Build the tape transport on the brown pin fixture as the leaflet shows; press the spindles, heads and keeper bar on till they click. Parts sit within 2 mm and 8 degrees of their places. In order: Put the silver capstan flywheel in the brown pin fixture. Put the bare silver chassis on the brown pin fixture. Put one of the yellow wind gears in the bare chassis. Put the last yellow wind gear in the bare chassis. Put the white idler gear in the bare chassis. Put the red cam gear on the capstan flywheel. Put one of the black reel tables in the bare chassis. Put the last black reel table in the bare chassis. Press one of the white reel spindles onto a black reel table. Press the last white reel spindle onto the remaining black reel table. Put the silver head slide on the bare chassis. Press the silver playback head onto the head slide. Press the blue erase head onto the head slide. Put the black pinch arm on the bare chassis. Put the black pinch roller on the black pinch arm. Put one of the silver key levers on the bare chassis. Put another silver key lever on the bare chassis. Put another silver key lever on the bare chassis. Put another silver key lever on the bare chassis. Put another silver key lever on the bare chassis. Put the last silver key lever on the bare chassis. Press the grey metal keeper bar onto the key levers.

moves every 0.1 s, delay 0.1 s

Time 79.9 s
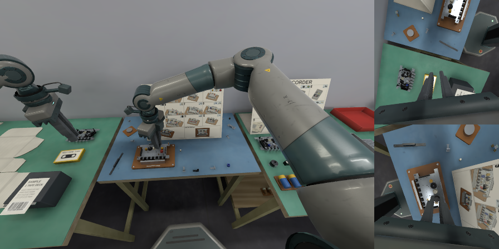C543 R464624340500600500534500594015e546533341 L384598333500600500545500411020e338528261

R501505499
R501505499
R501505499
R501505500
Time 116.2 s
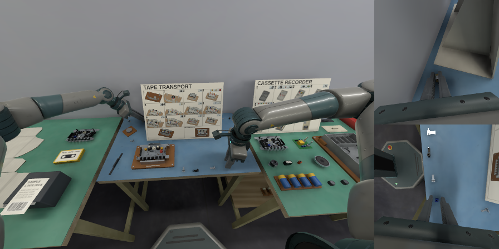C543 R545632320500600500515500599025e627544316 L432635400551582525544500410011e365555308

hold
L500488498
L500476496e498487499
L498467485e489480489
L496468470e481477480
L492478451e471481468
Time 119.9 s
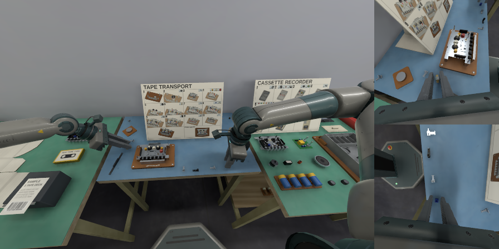C543 R545632321500600500515500599025e627544317 L424628348551582526545500411020e338547268

L498468500496483506500e503479503
L498478501494475508500
L497487501492468510500e509485519
L497491501490464510503e513489528
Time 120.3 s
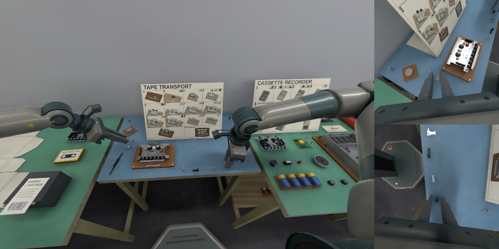C543 R545632321500600500515500599025e627544317 L423620349536588532567499426020e339540270

L497494500488461509500
L497496499487460508500
L497497498486459507500
L498498497485459506500e526484541
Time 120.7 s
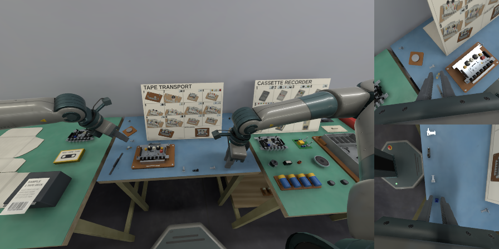C543 R545632321500600500515500599025e627544317 L421619348512595529593499464023e345536282

L499500496485459503500
L500502495484460501500e524488532
L501505495485461499500
L502506495486464498500
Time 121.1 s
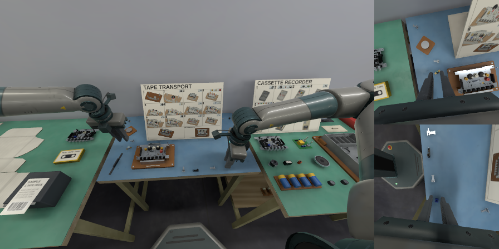C543 R545632321500600500515500599025e627544317 L421619347499599513599499512023e353532293

L502510495488470498500
L502514496491477498500
L502517498495486498500
L501519499498493499500
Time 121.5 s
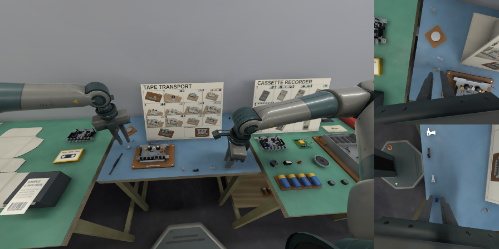C543 R545632320500600500515500599025e627544317 L422623346499600501591500541023e356533296

L500520499
L500519499e504508506
L500515499
hold
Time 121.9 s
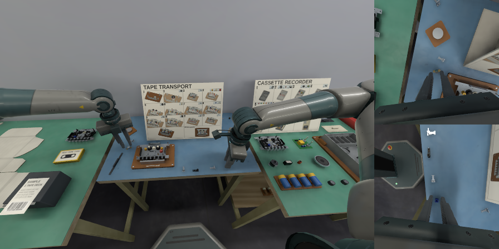C543 R545632320500600500515500599025e627544317 L422631346500600500590500544023e357537298

L500502499
hold
hold
hold
hold
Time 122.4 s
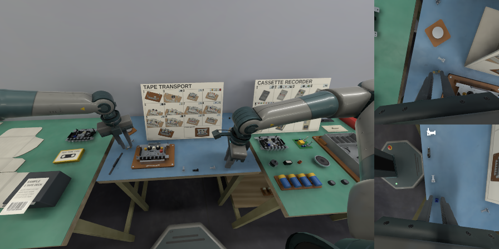C543 R545632320500600500515500599025e627544317 L422631346500600500590500544023e357537298

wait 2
L501503500
L501507500500500500495
L500509500
L500508500
L500505499
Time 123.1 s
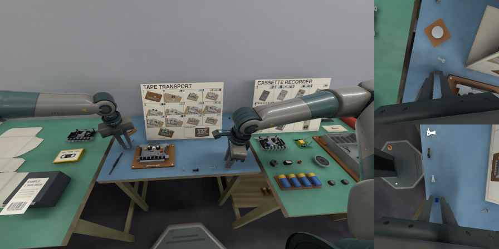C543 R545632320500600500515500599025e627544317 L422633346500600500590500544018e357538299

hold
hold
hold
L500499499500500500482
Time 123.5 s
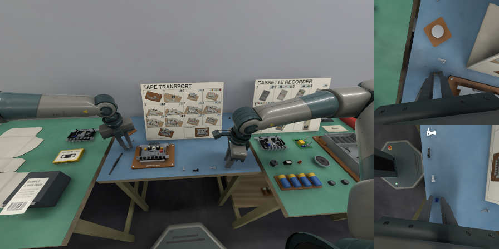C543 R545632320500600500515500599025e627544317 L422635346500600500590500544018e357539299

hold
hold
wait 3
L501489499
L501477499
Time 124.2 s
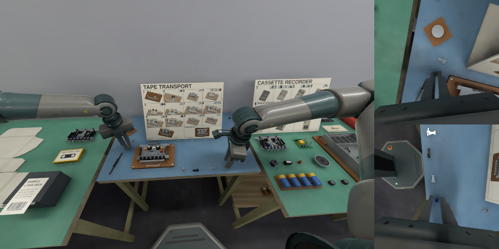C543 R545632320500600500515500599025e627544317 L422635346500600500590500544010e357539299

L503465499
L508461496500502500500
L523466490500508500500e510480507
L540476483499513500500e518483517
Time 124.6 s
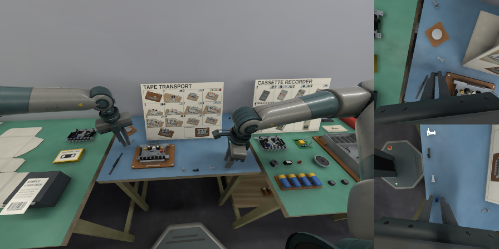C543 R545632320500600500515500599025e627544317 L424624346500600500590500543011e357533298

L555486477499518500500e529487528
L562494474500519500500e535491533
L562497474500520500500e538493534
L557499476500519499500e539495532
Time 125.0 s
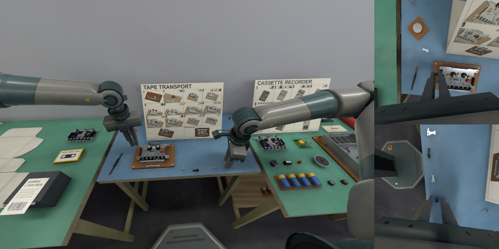C543 R545632320500600500515500599025e627544317 L439619339500600500597500526010e365529305

L546501480500515499500
R500499499 L533505485500510499500
L518510491500506499500
L508513495
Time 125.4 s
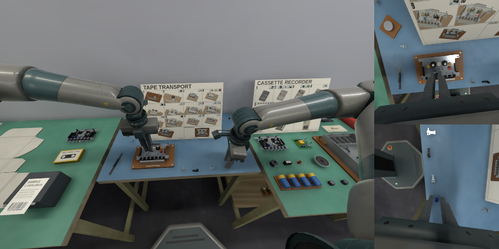C543 R545632320500600500515500599025e627544317 L456620332500600500600500507010e377528315

L502510498
L500505499500500500500
hold
hold
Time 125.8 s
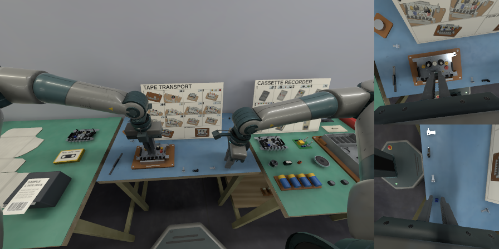C543 R545632320500600500515500599025e627544317 L458624331500600500600500505010e379530317

hold
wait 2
L498499499
hold
hold
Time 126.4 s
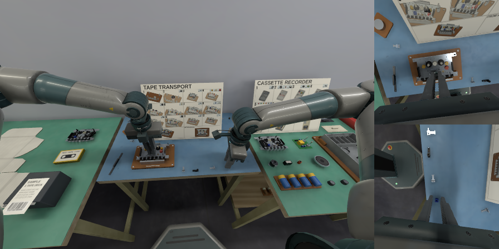C543 R545632320500600500515500599025e627544317 L458624331500600500600500505010e378530317

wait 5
L500500499
L501501499
L501502499
L500503499
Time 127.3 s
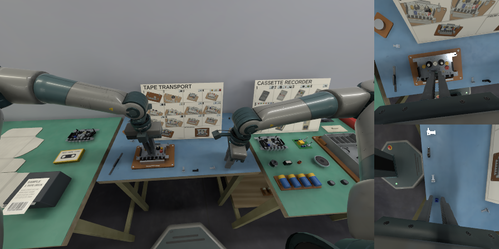C543 R545632320500600500515500599025e627544317 L458624331500600500600500505010e378531317

L500504499
L499504499
L500503499
L500502499
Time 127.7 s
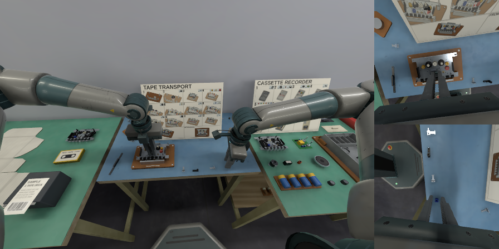C543 R545632320500600500515500599025e627544317 L458626331500600500600500505010e378532317

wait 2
L500502499
L499504499
L499506499
L499508499
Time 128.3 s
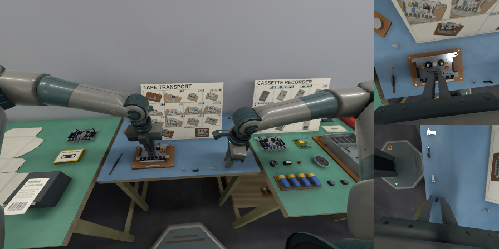C543 R545632321500600500515500599025e627544317 L458626331500600500600500505010e378532317

hold
hold
L500503499
L500499499
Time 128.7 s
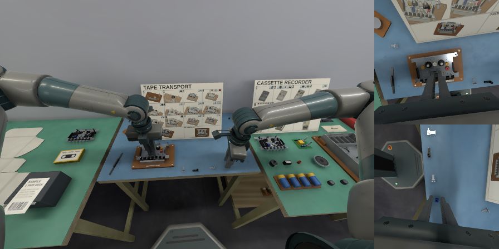C543 R545632321500600500515500599025e627544317 L458627332500600500600500505010e378533317

L500498499
hold
hold
hold
hold
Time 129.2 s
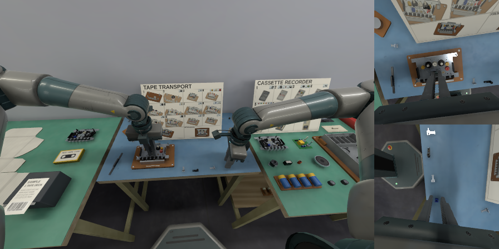C543 R545632320500600500515500599025e627544317 L458626331500600500600500505010e379532317

L499499499
L499499499500500500510
L499499499500500500504
hold
hold
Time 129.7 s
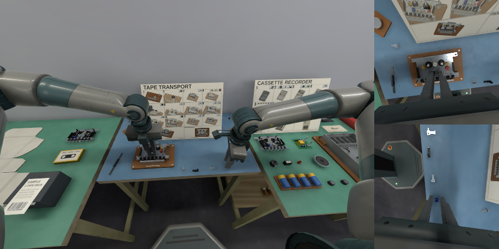C543 R545632320500600500515500599025e627544317 L458626331500600500600500505014e378532317

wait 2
R499506500501500500494 L499488499
R499511501 L495476499500501500500e496484493
R499511500 L478467499500502500500
R499505500500500500481 L459467499500504500500
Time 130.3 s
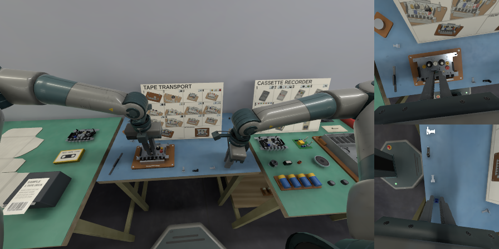C543 R545635321500600500515500599019e626546317 L457621331500600500600500504014e376528314

L441470499500505500500
L432474499500506500500e448497448
R499500499 L429476499500506500500e449501444
L428477499500506500500e454503443
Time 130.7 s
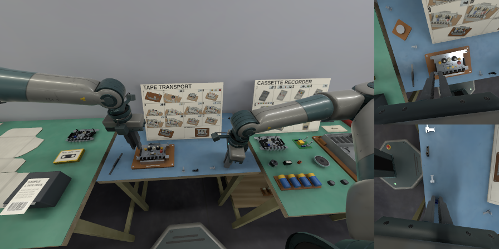C543 R545635321500600500515500599011e626546317 L440612332500600500600500499014e362526302

L428477499500506501500e459505444
L428477499499506501500e465506446
L428476499499506501500
L428476500500506501500
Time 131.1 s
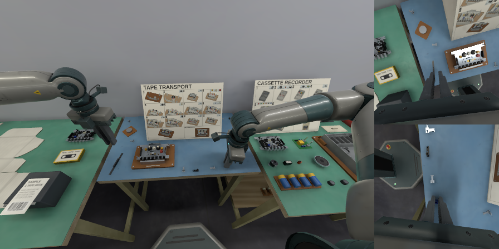C543 R545635321500600500515500599011e627546318 L412603332501600500600499491014e344528277

L430477499500506501500
L433479500500505501500
L444484500500504501500
L458491500500503501500e493504481
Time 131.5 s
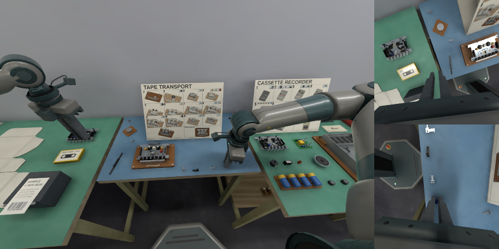C543 R545635321500600500515500599011e627546318 L391597332501600500599499484014e338532265

L476501500
L489509500500501502500
L498509500
hold
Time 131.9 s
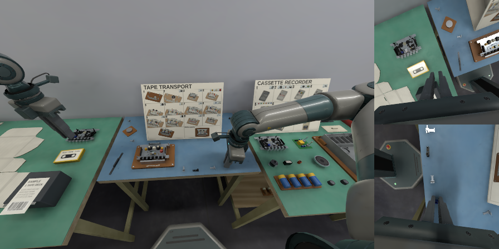C543 R545635321500600500515500599011e627546318 L379597333501600500598499482014e336534260

L501501499
hold
hold
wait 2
L502499499
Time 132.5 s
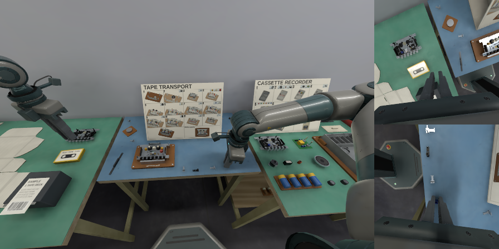C543 R545635321500600500515500599011e627546318 L379598333500600500598500482014e336534260

hold
hold
hold
R501489499
R500477499
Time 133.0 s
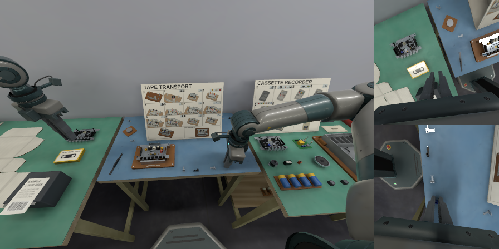C543 R545635321500600500515500599011e627546317 L380598333500600500598500482014e336534260

R496464500e499476499
R489459500e492471504 L501498499
R470467502500498500500e472475519
R451478504500497500500e450482533
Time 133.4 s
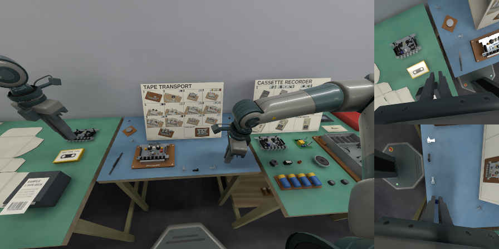C543 R542623321500600501515500599011e626539317 L380597333500600500598500482014e336534260

R436490506500496500500e433489541
R429495507500496500500e427493540
R427498507500496501500e426499535
R427498506500496501500e424499529
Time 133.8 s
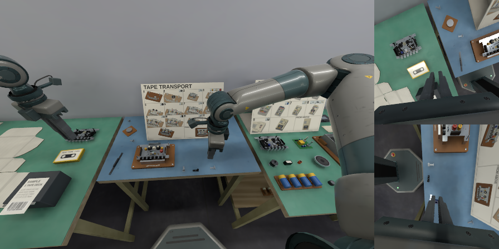C543 R521619324501600500511500599011e606534330 L380598333500600500598500482014e336534260

R427498506500495501500
R427499506501495501500
R428499506501495501500
R428499506501496501500
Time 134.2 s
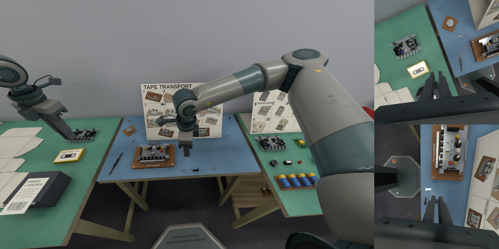C543 R492619327501600500505500600011e573534341 L380597333500600500598500482014e336534260

R428498506501496501500
R428498506501496501500e432505501
R430498506501495501500e434504497
R434499506501496501500e439505494
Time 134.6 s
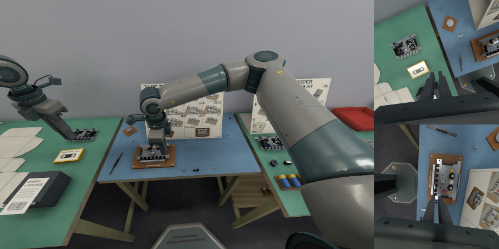C543 R467619330501600500500500600011e549536342 L380598333500600500598500482014e337534260

R447501506501496501500e450507493
R461504504e464508494
R479509503e481510497
R492513501e490510499
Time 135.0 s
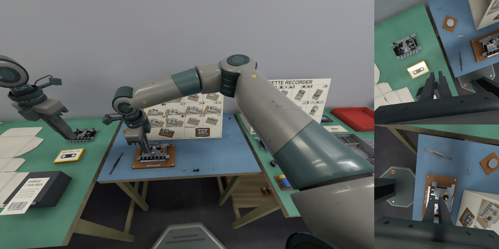C543 R451620331501600500496500600011e534538340 L380598333500600500598500482014e337534260

R499511500500500501500
hold
hold
hold
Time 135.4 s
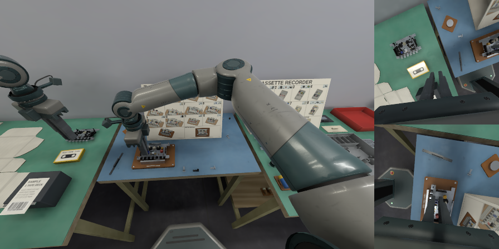C543 R450624332500600500496500600011e534540340 L380598333500600500598500482014e337534260

hold
hold
R502499500
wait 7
R501500498500499500500
R500501498
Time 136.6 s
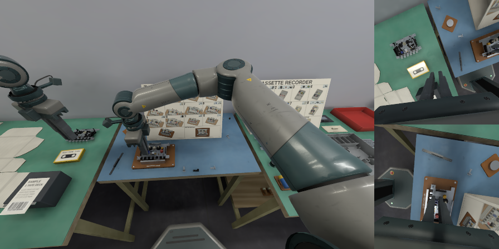C543 R451624332500600500496500600011e534540340 L380598333500600500598500482014e337534260

R500503498
R501503499 L501499499
R501503499
R501503499
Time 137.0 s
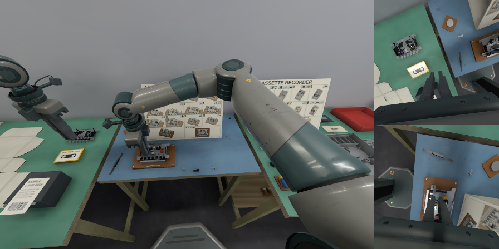C543 R451625332500600500495500600011e534541340 L380598333500600500598500482014e337534260

hold
hold
R501504499
R501506499
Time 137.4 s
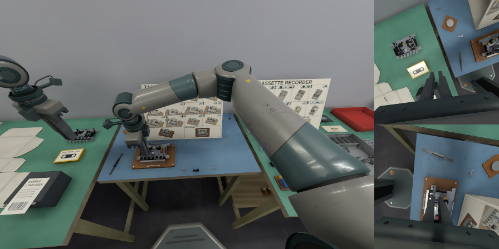C543 R450625332500600500495500600011e533541340 L380598333500600500598500482014e337534260

R501508499
R501509499
hold
R501505499
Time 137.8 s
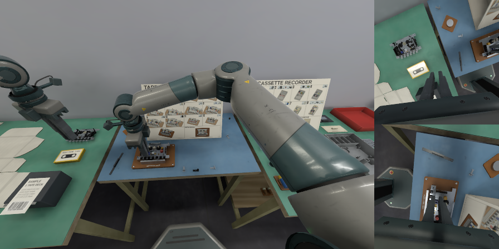C543 R450626332500600500495500600011e533542340 L380598333500600500598500482014e336534260

R501501499
R501497499
hold
hold
hold
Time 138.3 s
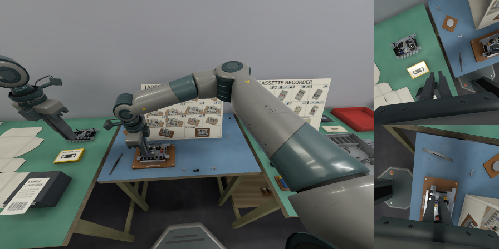C543 R451626332500600500495500600011e534541340 L380598333500600500598500482014e337534260

hold
R501498499
R501498499500500500510
R501499499500500500504
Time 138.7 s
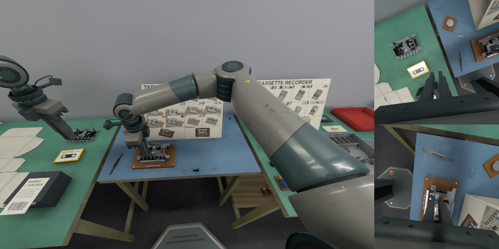C543 R450626332500600500495500600021e534541340 L380598333500600500598500482014e337534260

R501499499
hold
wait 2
R502488499
R506478498
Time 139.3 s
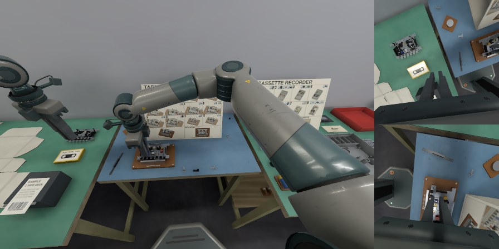C543 R451625331500600500495500600015e534541340 L380598333500600500598500482014e337534260

R523476493500502500500
R543482488500504500503
R560491484500505500500
R567495482500506500500
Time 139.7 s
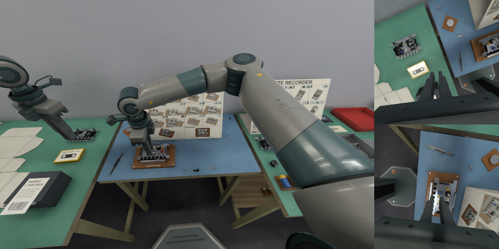C543 R460619329500600500498500600018e540536341 L380598333500600500598500482014e337534260

R570499480500506500500
R571500480500506500503e561494499
R571500480499506499500e562493496
R570500480499506499500
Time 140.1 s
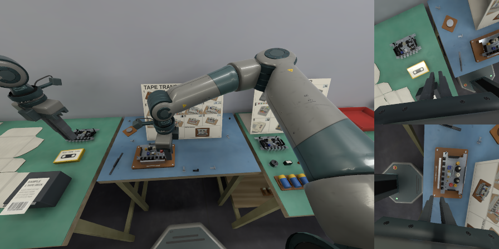C543 R483618322499600501505499600021e561533342 L380598333500600500598500482014e336534260

R566503481499506499500
R559508483499506499500
R543515487
R526520492
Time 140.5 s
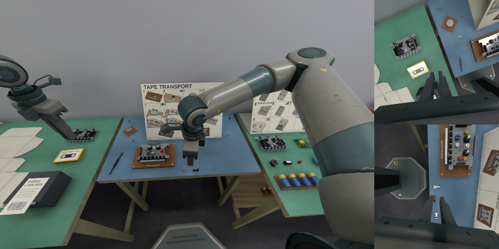C543 R504619316499600501512499599021e582533339 L380597333500600500598500482014e336534260

R512523496
R505522498
R502520499500501500500
R502518499
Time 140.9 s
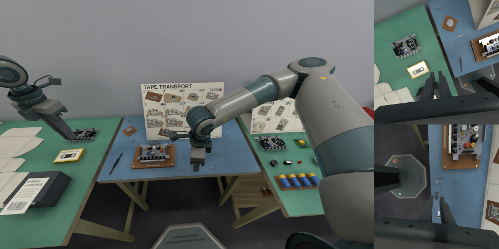C543 R509628315500600500513500599021e588540338 L380597333500600500598500482014e336534260

R501512499e497507501
hold
hold
hold
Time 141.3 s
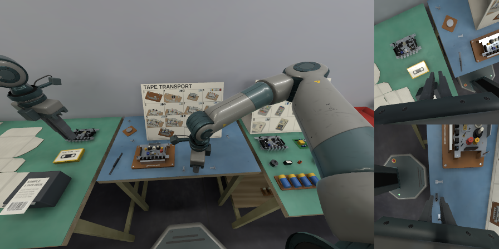C543 R509631315500600500514500599021e587542339 L380597333500600500598500482014e336534260

hold
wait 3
R501503499500502500500
R501506499500503500496
R501509500500503500500
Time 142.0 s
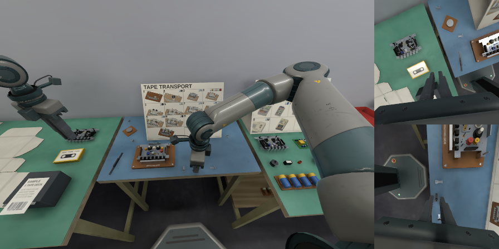C543 R509632315500600500515500599018e587542339 L380597333500600500598500482014e336534260

R501508500
hold
R501502499
hold
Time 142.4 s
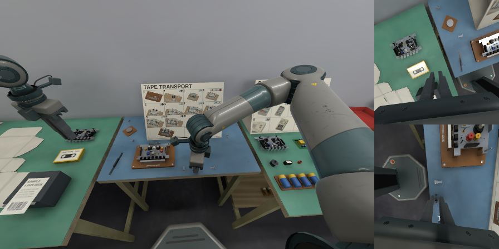C543 R509634315500600500517500599017e587544339 L380597333500600500598500482014e336534260

R500500499500500500483
hold
hold
R501500499
